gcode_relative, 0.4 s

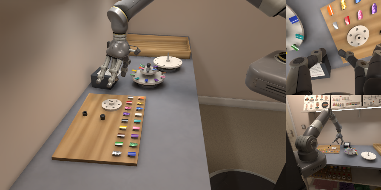R 679 299 124, 5 1 -100, -31 95 0, 34, tips 0 -34 176, 30 120 161, 0 24 178, -30 118 162. Base. Camera -113 880 580, 63 -59 -50, -67 -74 2

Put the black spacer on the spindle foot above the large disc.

G91 G1 X-17.7 Y85.1 Z-12.3 A0.2 B-0.4 C1.8 S31.6
M100 (thumb) 0.0 3.0 0.2
M100 (index) 0.0 3.5 -2.9
M100 (middle) 0.0 2.4 0.9
M100 (ring) 0.0 3.3 -3.4
